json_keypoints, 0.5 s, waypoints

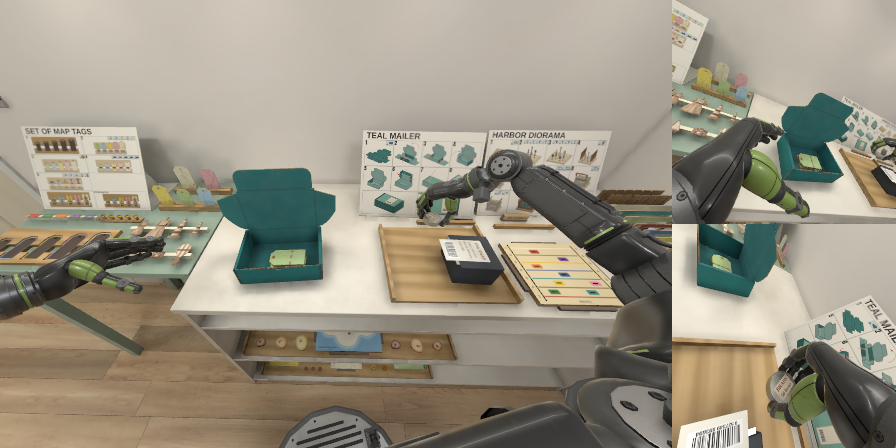R 515 -398 968, 0 -1 -100, 78 63 -1, 43, tips 16 17 125, 22 75 125, 4 75 125, -12 68 122, -28 71 109. L 450 290 1040, 0 -91 -42, -100 0 0, 96, tips 15 12 123, 21 -106 124, 4 -107 126, -13 -107 122, -28 -103 103. Base. Camera 102 -18 1403, 71 -16 -69, -22 -98 0
{"right": {"points": [515.5, -396.5, 1087.9, 490.5, -417.5, 968.2, 539.8, -377.9, 967.7], "thumb": [15.5, 16.8, 124.5], "index": [21.6, 74.6, 125.4], "middle": [4.3, 75.4, 125.5], "ring": [-12.4, 67.8, 121.5], "little": [-27.9, 70.6, 109.2]}, "left": {"points": [450.1, 399.1, 1089.8, 392.2, 290.0, 1039.8, 508.2, 290.0, 1039.8], "thumb": [15.4, 12.4, 123.0], "index": [21.4, -105.6, 124.3], "middle": [4.4, -106.8, 125.5], "ring": [-12.6, -107.0, 121.5], "little": [-28.0, -102.7, 103.2]}, "base": [0.0, 0.0, 0.000]}

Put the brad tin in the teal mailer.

{"right": {"points": [509.3, -201.7, 1091.5, 485.6, -208.8, 971.6, 532.3, -195.2, 971.5], "thumb": [16.2, 30.6, 122.4], "index": [20.9, 64.2, 123.5], "middle": [3.7, 70.5, 124.3], "little": [-27.9, 70.4, 109.2]}, "left": {"points": [450.3, 399.9, 1089.5, 392.5, 290.8, 1039.4, 508.5, 290.9, 1039.5], "thumb": [16.1, 12.1, 122.8], "index": [21.3, -106.1, 124.1], "middle": [4.3, -106.9, 125.1], "ring": [-12.3, -106.4, 121.4], "little": [-28.3, -104.6, 102.6]}, "base": [0.0, 0.1, 0.000]}
